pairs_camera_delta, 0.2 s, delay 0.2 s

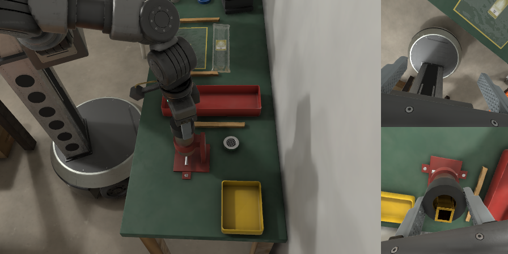R -20 -8 797, 7 57 82, -33 -76 56, 58. L -220 -486 1070, 7 57 82, 32 77 -56, 110. Base. Camera 1618, -7 -57 -82

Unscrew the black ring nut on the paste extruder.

R: position x=+0 y=+0 z=+0 rotation rx=-3.7 ry=-31.3 rz=-44.7 grip=-12 | L: position x=+0 y=+0 z=+0 | base forward=+0 left=+0 turn_left=+0.0
